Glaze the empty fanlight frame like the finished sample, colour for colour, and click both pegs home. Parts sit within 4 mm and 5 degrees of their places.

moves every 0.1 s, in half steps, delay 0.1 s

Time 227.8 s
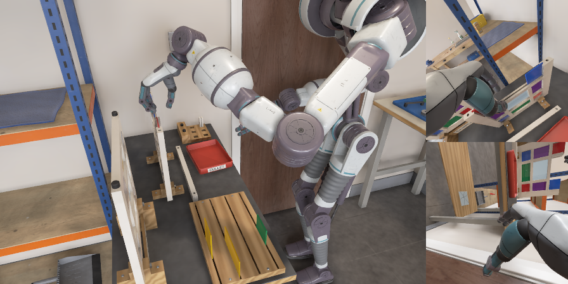C532 R542699605456568558421502438119t521486652i530630654m506630654e694644621 L453617507499599510599500513033t531469654i530416655m506416655e549609424

L530526603510494502500
L530530601510496502500
L532540599510496500500
L532542599510496500500
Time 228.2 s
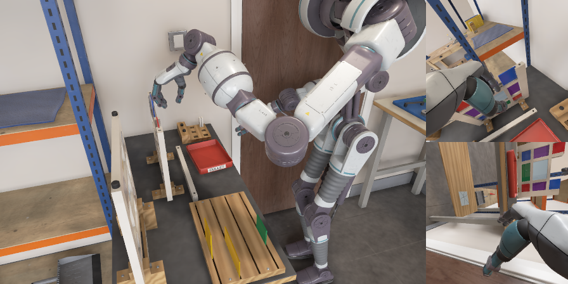C532 R542699605456568558421502438119t521486652i530630654m506630654e694645621 L459623529497598518599500517033t531469654i530416655m506416655e546617436

L530546597510496502500e497542554
L530552595510494502500e501542554
L530554593510494502500e505544556
L530554591508496502500
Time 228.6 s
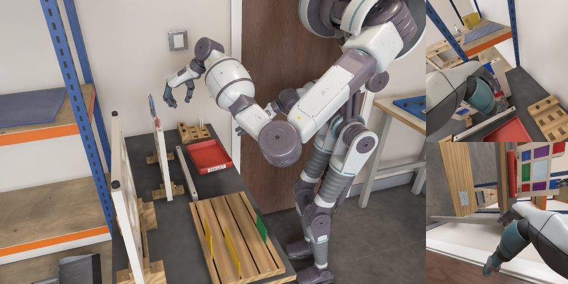C532 R542699605456568558421502438119t521486652i530630654m506630654e694645621 L465634550495597525598500521033t531469654i530416655m506416655e546627449

L530558591508498500500
L528558591508498500500
L528558591506496502500e511536562
L530558591504496502500e511532562
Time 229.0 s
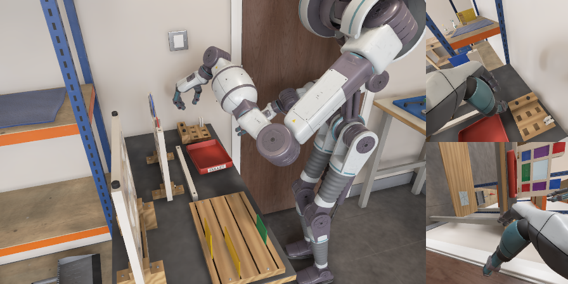C532 R542699605456568558421502438119t521486652i530630654m506630654e694645621 L471646570494595529597499523033t531469654i530416655m506416655e548636462

L528558589504498502500e513534562
L528562589504498500500e517536564
L528562589506498502500e517532564
L528560589506498502500e519528562
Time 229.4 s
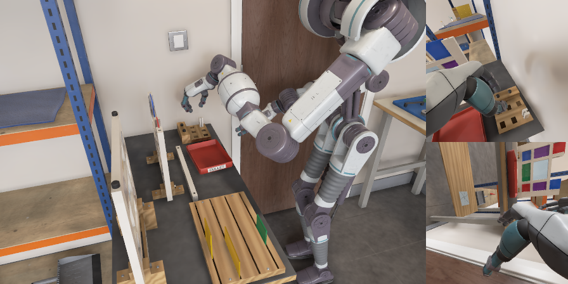C532 R542699605456568558421502438119t521486652i530630654m506630654e694645621 L477659589493594532597499524033t531469654i530416655m506416655e551642477

L526564577e521526556
L521562562504498500500e521524546
L511554536
L506544512
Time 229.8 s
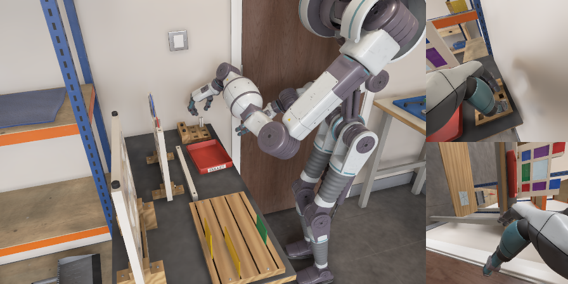C532 R542699605456568558421502438119t521486652i530630654m506630654e694644621 L481673603492594534597499526033t531469654i530416655m506416655e555647487

L502526500
L500512498
L498504500
hold
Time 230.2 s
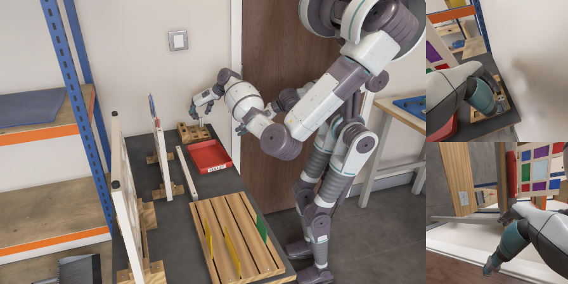C532 R542699605456568558421502438119t521486652i530630654m506630654e694645621 L481676603492594535597499526033t531469654i530416655m506416655e556649487

hold
hold
hold
L500508498500500502500
L498518500
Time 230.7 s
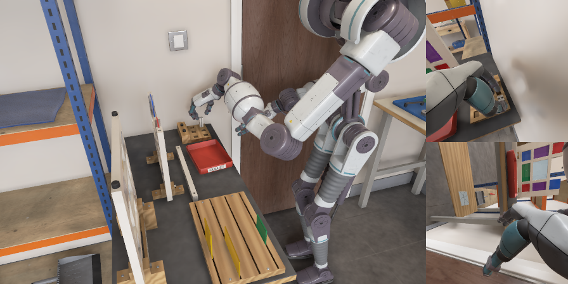C532 R542699605456568558421502438119t521486652i530630654m506630654e694645621 L481677603491593534597499526033t531469654i530416655m506416655e556649487

L498526500
L498526500
L500526500e502502498
L500520500
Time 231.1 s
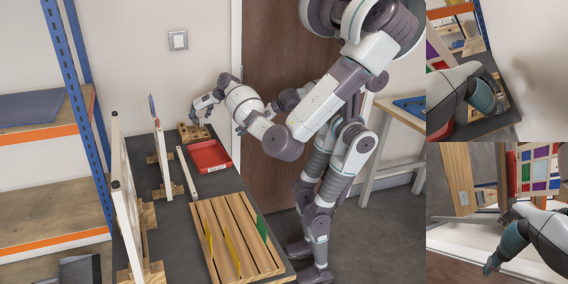C532 R542699605456568558421502438119t521486652i530630654m506630654e694644621 L480683603491593534597500526033t531469654i530416655m506416655e558650486

L498510500
L500504500
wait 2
Lt499491500i500508500
Li501511499
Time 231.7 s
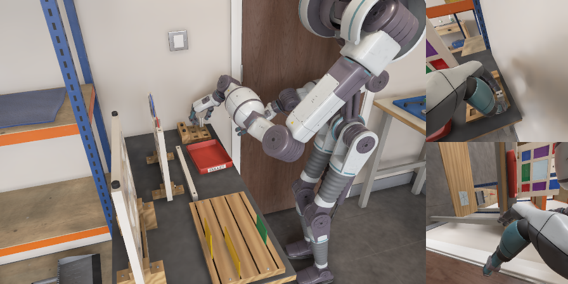C532 R542699605456568558421502438119t521486652i530630654m506630654e694644621 L480684603491593535597500526033t531469654i530416655m506416655e558650486

Li501512499
Li500514497
Lt500496500i499514496
Lt500494499i499514495
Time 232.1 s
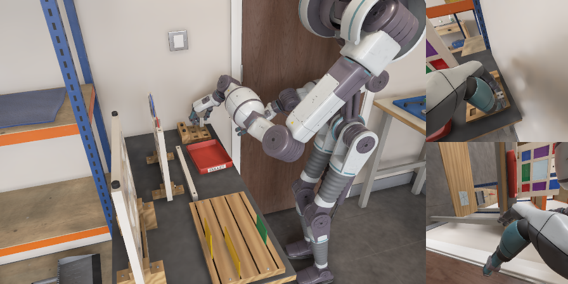C532 R542699605456568558421502438119t521486652i530630654m506630654e694644621 L480684603491593535597500526021t530463654i530428655m506416655e558650486

Lt500489498
Lt501483496
Lt501480494
Lt503479494
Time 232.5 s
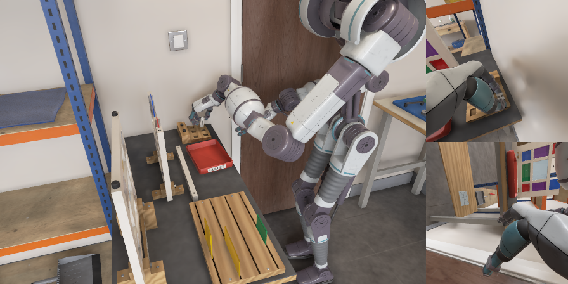C532 R542699605456568558421502438119t521486652i530630654m506630654e694644621 L480684603491593535597500526021t529464655i530430654m506416655e558650486

hold
hold
L500484500
L500464498
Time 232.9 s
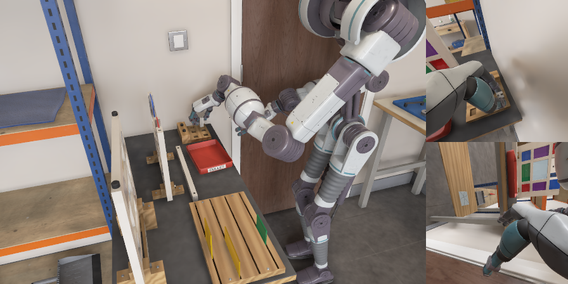C532 R542699605456568558421502438119t521486652i530630654m506630654e694644621 L480684603491593534597500526019t530461654i530427655m506416655e558650486

L496438484
L493426466e479478472
L485424442500502500500e475472449
L476430421e479472436
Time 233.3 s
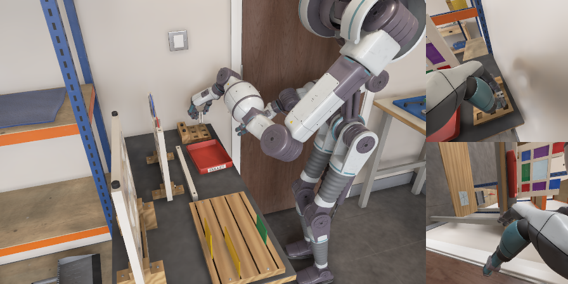C532 R542698605456568558421501438119t521486652i530630654m506630654e694645621 L479668596491593535597500525019t531460654i530427655m506416655e554646480

L470436411500502498500
L468434411498502498500
L470434413e485468434
L470436413498502500500e485464432
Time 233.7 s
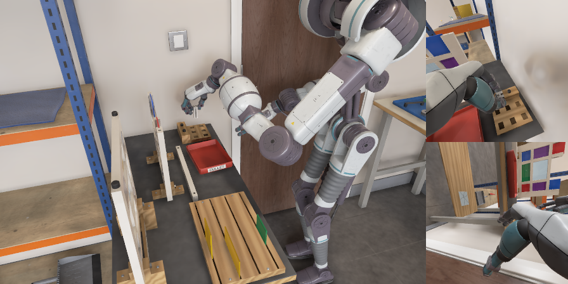C532 R542699605456568558421502438119t521486652i530630654m506630654e694644621 L474655579492594534597500524019t531460654i530427655m506416655e551640466

L470436413e489464432
L470436411500502498500e491464436
L468434411500504498500e493462438
L470436413e495460440
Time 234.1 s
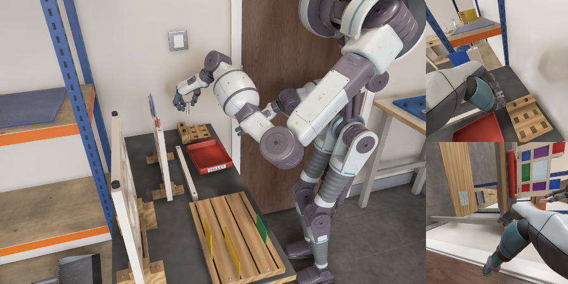C532 R542699605456568558421502438119t521486652i530630654m506630654e694644621 L467641560492594534597500522019t531460654i530427655m506416655e550632452

L470436413498502500500e495458442
L470438413e497458444
L466438413e497458446
L460440415500502500500
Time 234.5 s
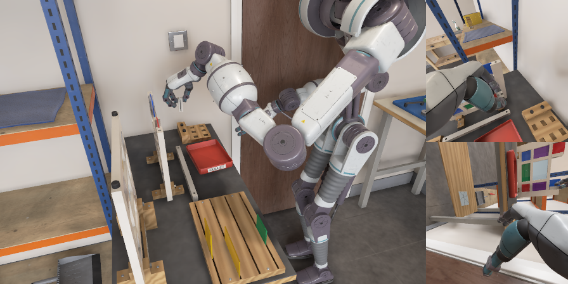C532 R542699605456568558421502438119t521486652i530630654m506630654e694644621 L461628542493594533598500521019t531460654i530427655m506416655e549623439

L446450417
L434464423498502498500
L429478437
L433496453
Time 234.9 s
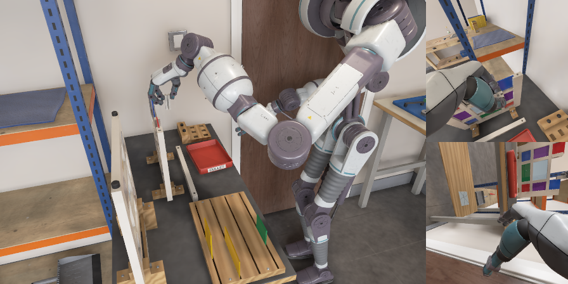C532 R542699605456568558421502438119t521486652i530630654m506630654e694644621 L449618524495594533598499519019t531460654i530427655m506416655e547616433

L451516475500500502500
L470528495
L486524504
L496512504
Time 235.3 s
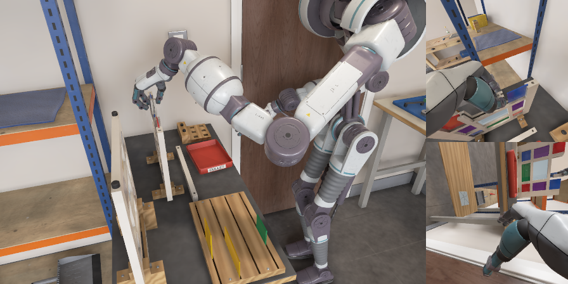C532 R542699605456568558421502438119t521486652i530630654m506630654e694644621 L440621520495594533598499519019t531460654i530427655m506416655e547616434

L500504502
hold
hold
hold
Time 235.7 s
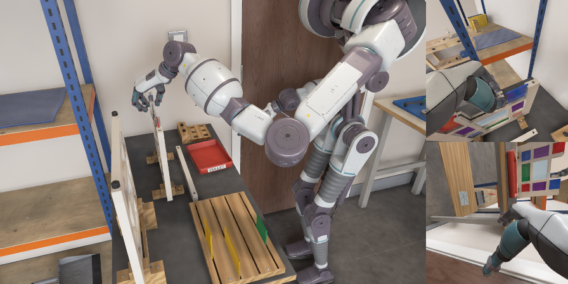C532 R542699605456568558421502438119t521486652i530630654m506630654e694645621 L439622520494594533598500519019t531460654i530427655m506416655e547616434

hold
L502506504498496496500
L504510506496490494500
L502508510e492496508
L498504510
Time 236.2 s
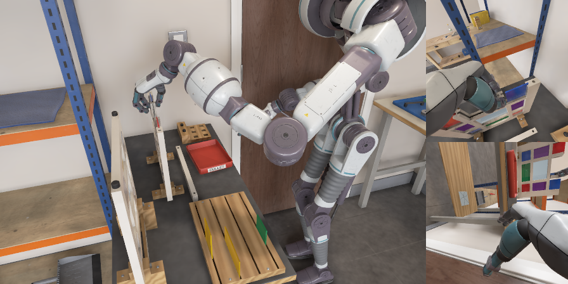C532 R542699605456568558421502438119t521486652i530630654m506630654e694644621 L440624521495595531597497524019t531460654i530427655m506416655e546616436

L498502506
L500504506
L498502506502500500500
hold
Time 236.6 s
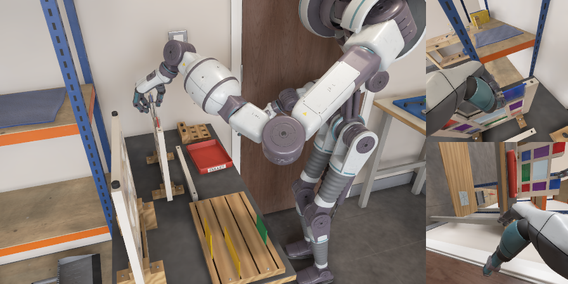C532 R542699605456568558421502438119t521486652i530630654m506630654e694645621 L439624523495595532597497524019t531460654i530427655m506416655e545616437

L498502504504500500500
L500502506
L500502506504500500500
L498502504
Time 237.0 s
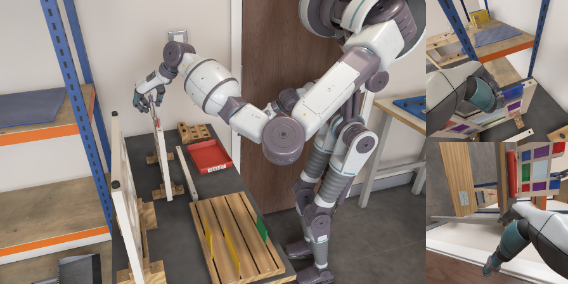C532 R542699605456568558421502438119t521486652i530630654m506630654e694644621 L439624524495594534597497523019t531460654i530427655m506416655e545617437

hold
L500500500
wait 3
Lt504515499i500491500
Lt507516499
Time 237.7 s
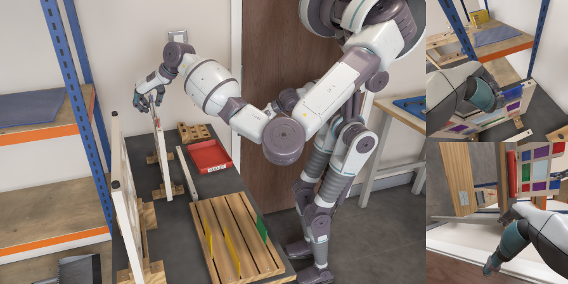C532 R542699605456568558421502438119t521486652i530630654m506630654e694644621 L439624524495594534597497523019t531460654i530427655m506416655e545617437

Lt509517498i499491500
Lt501508500i500491500
Lt495498501i500497500
Lt493493501
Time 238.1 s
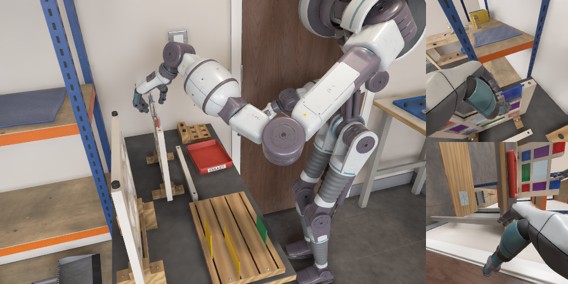C532 R542699605456568558421502438119t521486652i530630654m506630654e694645621 L439624524495594534597497523041t537477653i530415655m506416655e545617437

Lt495493501i500502500
hold
hold
Lt499499500
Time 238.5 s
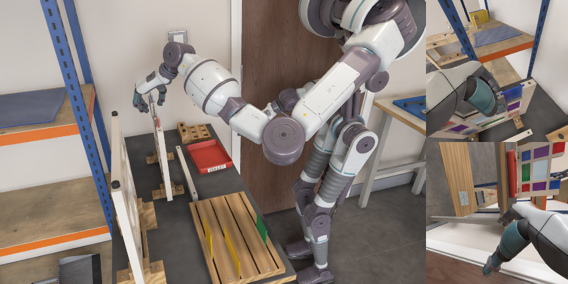C532 R542699605456568558421502438119t521486652i530630654m506630654e694645621 L439624524495594534597497523033t531470654i530417655m506416655e545617437

hold
hold
L500484500
L502466498
L506450490
